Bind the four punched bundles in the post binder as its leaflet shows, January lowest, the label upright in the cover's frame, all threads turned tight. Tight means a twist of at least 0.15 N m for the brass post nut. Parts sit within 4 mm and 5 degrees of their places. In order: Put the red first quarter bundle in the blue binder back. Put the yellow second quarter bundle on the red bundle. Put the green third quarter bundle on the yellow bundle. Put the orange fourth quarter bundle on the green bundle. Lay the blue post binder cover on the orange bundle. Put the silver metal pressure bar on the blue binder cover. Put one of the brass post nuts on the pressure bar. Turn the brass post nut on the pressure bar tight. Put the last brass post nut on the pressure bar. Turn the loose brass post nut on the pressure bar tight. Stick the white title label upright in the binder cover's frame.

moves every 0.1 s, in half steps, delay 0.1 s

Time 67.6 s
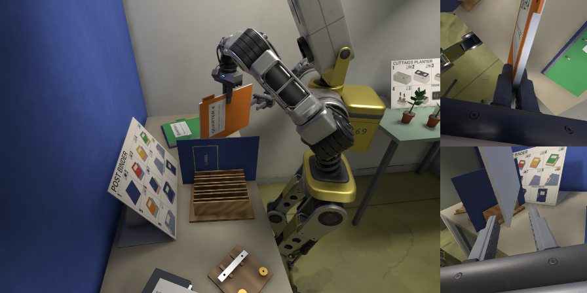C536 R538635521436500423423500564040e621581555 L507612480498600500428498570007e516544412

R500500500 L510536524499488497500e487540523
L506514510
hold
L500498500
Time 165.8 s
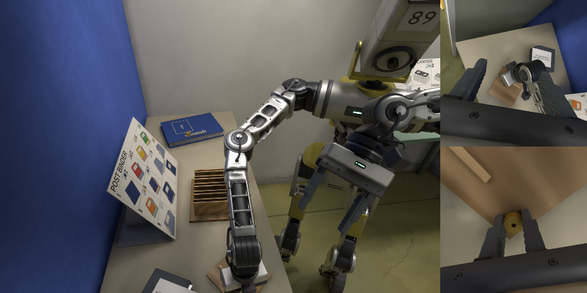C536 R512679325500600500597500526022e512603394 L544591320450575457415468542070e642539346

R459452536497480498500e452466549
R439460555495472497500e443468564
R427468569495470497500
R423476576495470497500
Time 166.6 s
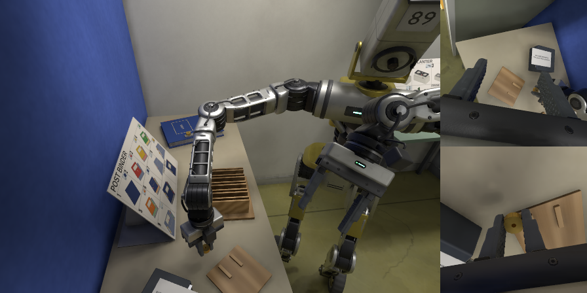C536 R482666355503600492579502561022e491593428 L544591320450575457415468542070e643539346

R433494591496482502500e486484586
R438494594496484502500e492486587
R442496598496484502500
R447496601496484502500
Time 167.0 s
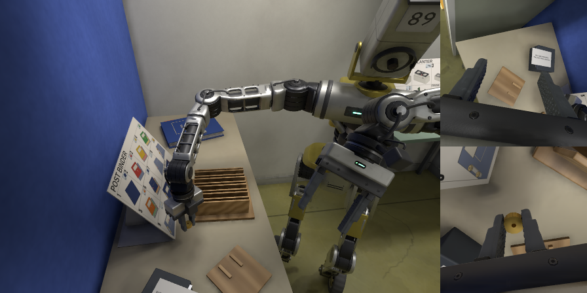C536 R470665373502599490572505569022e488591443 L544591320450575457415468542070e643539346

R455498603496484502500
R462498605496486502500
R470498610497486501500
R480498613499486502500
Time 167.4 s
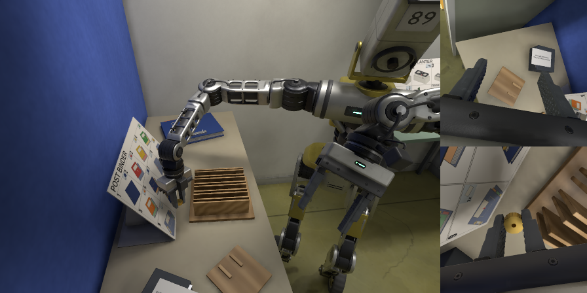C536 R459664399502599487562509578022e491588467 L544591320450575457415468542070e643539346

R488498615500486500500
R492500615500488500500
R498502614500488500500
R504502615502488501500e543488570
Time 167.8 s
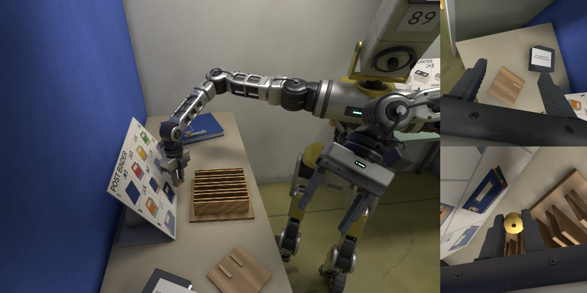C536 R457664424503599486554510584022e499584484 L544591320450575457415468542070e643539346

R508500615502490501500
R513500615503490499500
R516502615503492499500
R519502612503492499500
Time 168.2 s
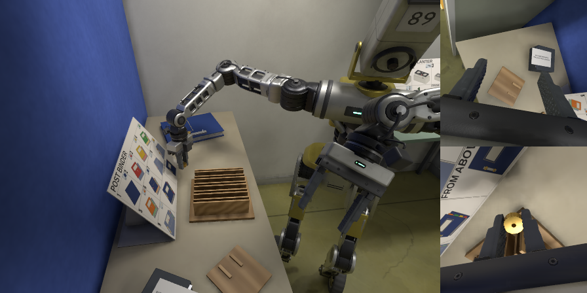C536 R460664450504599488548509587022e510580497 L544591320450575457415468542070e643539346

R521500613503492499500e557494550
R524500612504492500500e559498547
R527502612503494502500e555488538
R528500612506494501500e555488533
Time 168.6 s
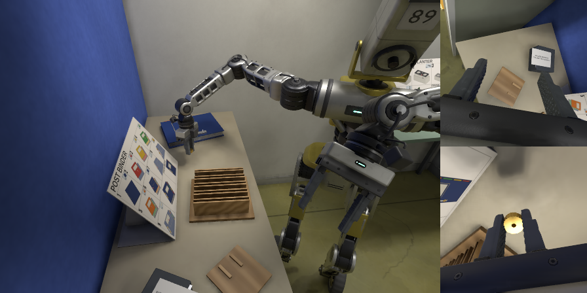C536 R464665472504599490543507590022e519579505 L544591320450575457415468542070e642538346

R530498613506494501500
R531498612505494503500
R534498611505496503500
R535498609508496502500
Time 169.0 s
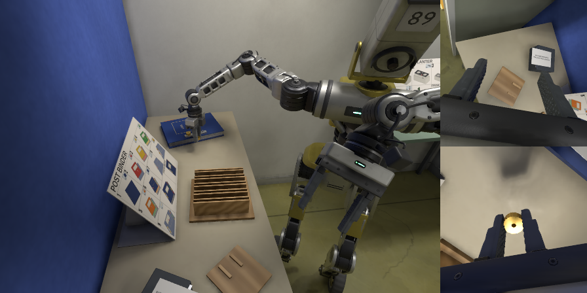C536 R471664497502600494539504592022e531577512 L544591320450575457415468542070e643539346

R533498604508496502500
R531500596505496503500
R525500574503498502500
R517498547503500502500
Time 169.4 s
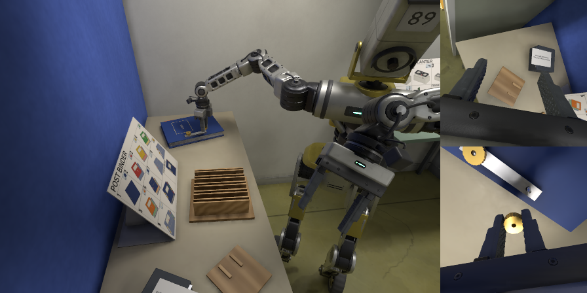C536 R478664519501600498537501593022e542577516 L544591320450575457415468542070e643539346

R507498520
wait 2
R498500499
hold
R495502502500496500500
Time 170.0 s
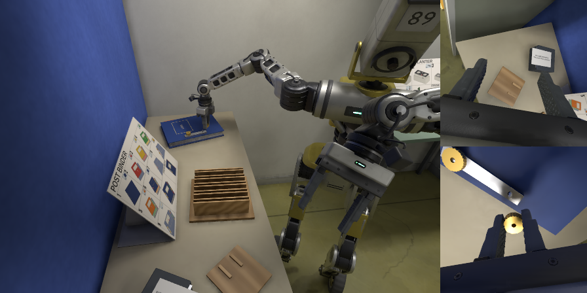C536 R479664523500600500537500593022e544578517 L544591320450575457415468542070e643539346

R485506506500490500500
R476508510500486500500
R474510510500486500500
R480512507503488499500
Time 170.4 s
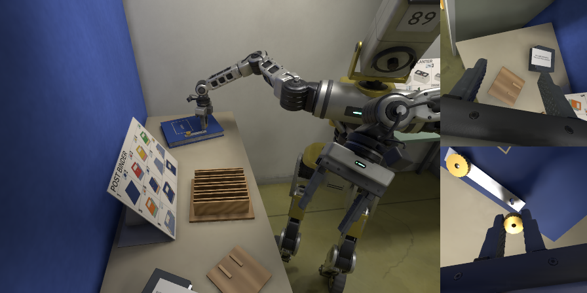C536 R475665524500600499529501596022e540581516 L544591320450575457415468542070e643539346

R489510503
R496508502
R500510500
R500510500
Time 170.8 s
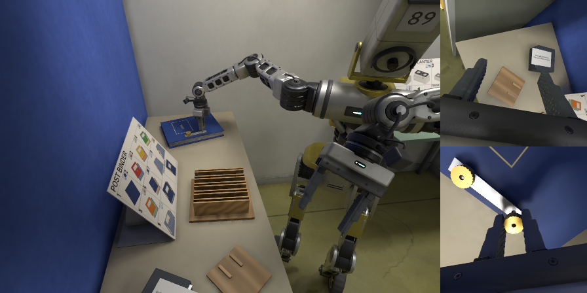C536 R473667525500600501525499597022e538582515 L544591320450575457415468542070e643539346

R500510500
R500512500
R500510500
R500510500
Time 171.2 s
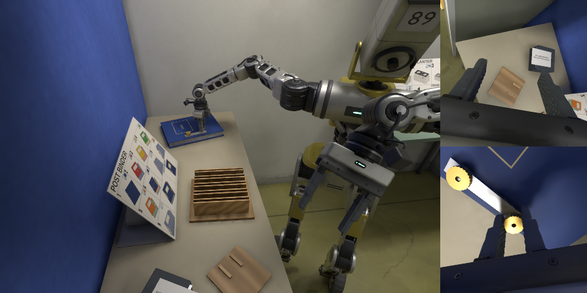C536 R474669525500600501525499597022e538583515 L544591320450575457415468542070e643539346

hold
hold
hold
R498504499
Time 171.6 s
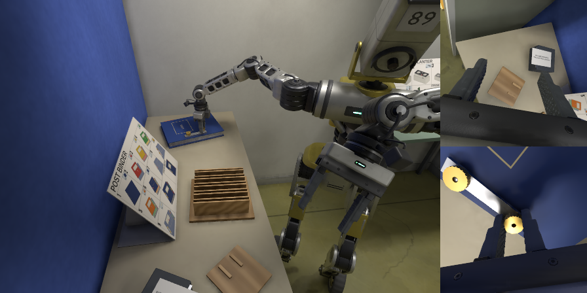C536 R474671525500600501525499597022e538584515 L544591320450575457415468542070e643539346

R498508499497508501500
R500506500497546501500
R500502500500588500500
R498502499500606500500
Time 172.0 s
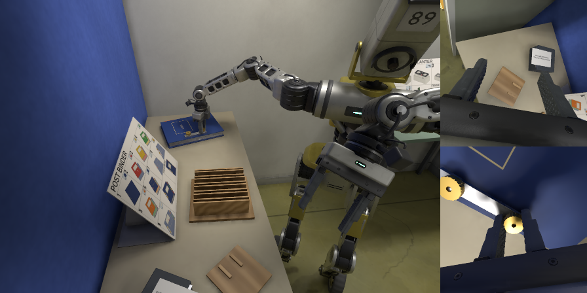C536 R474672525500600500548500588022e537584515 L544591320450575457415468542070e643539346

R498502499500610500500
R498502499500610500500e487484495
R498502499500610500500
R498502499500610500500
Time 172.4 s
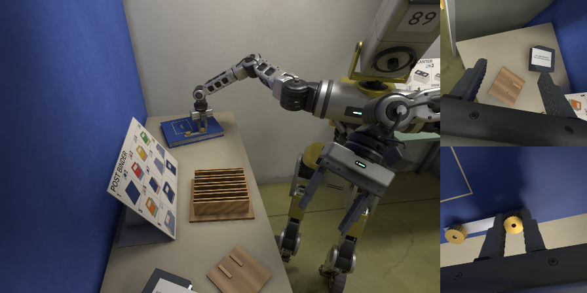C536 R474672525500600500597500524022e536582515 L544591320450575457415468542070e643539346

R497502498500610500500
R497500498500610500500
R497500498500610500500
R497500498500608500500e483480490
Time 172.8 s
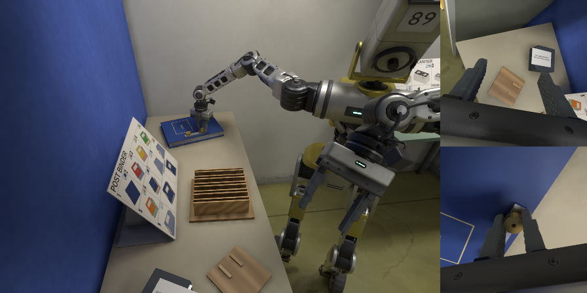C536 R474672525500600500583500444022e534579514 L544591320450575457415468542070e643539346

R496500500500608500500
R496500500500610500500
R496500500500610500500
R496500500500610500500e478480485
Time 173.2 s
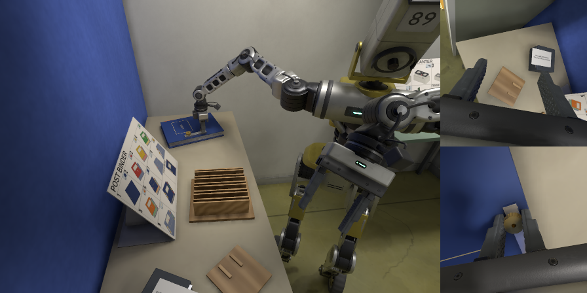C536 R474672525500600500505500400022e530574511 L544591320450575457415468542070e643539346

R496500500499610502500
R496500500500610500500
R495500502500610500500
R495500502500610500500
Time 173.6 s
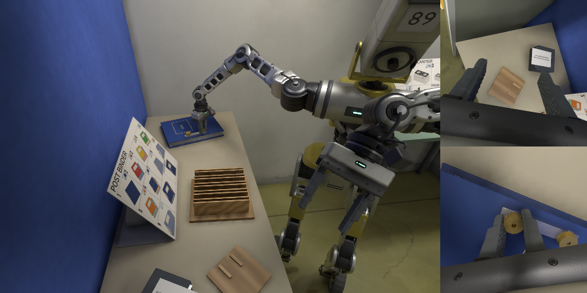C536 R474672525500600500429500429022e526570508 L544591320450575457415468542070e643539346

R495500502500610500500
R496500502502610501500e487492490
R496500502502610501500e497498498
R496500502502610501500e497502501
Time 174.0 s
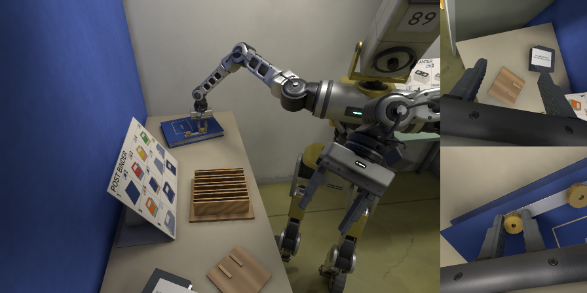C536 R474672525500600500400500505022e524568506 L544591320450575457415468542070e643539346

R496500502502610501500e502500501
R496500502502610501500e500500500
R498500503500610500500e497500498
R499500502500610500500e498496496
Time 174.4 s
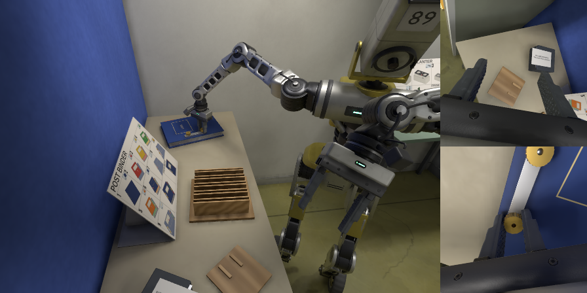C536 R474672525500600500429500570022e524568506 L544591320450575457415468542070e643539346

R499500502500602500500
R499500502500564500500
R499500502500524500500
hold
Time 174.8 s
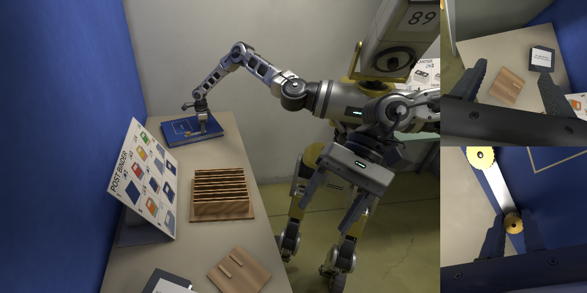C536 R474672525500600500481500598022e522567505 L544591320450575457415468542070e643539346

hold
R500496500500498500510
R500492500500492500500
R500492500500456500500
